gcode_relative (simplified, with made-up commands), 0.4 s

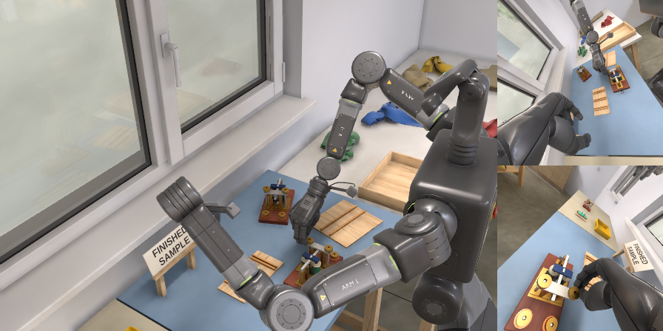R 370 13 100, 0 2 -100, 28 96 2, 0, tips 6 50 119, 23 60 123, 9 57 126, -10 43 56, -22 42 51. L 450 380 343, 0 -1 -100, -26 97 -1, 17, tips 15 -24 124, 15 -69 126, 7 -43 74, -10 -40 66, -21 -40 59. Base. Camera -118 1156 1167, 43 -72 -54, -87 -49 -4

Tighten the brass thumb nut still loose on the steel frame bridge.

T1 G91 G1 X1.1 Y-0.2 Z-0.3 A0.0 B-0.1 C-22.7 S0.0
T1 M100 (thumb) -0.8 -8.5 3.8
T1 M100 (index) 0.4 3.7 1.4
T1 M100 (middle) 0.0 5.3 1.7
T2 G91 G1 X-0.2 Y0.3 Z0.0 A0.0 B0.0 C0.0 S16.9
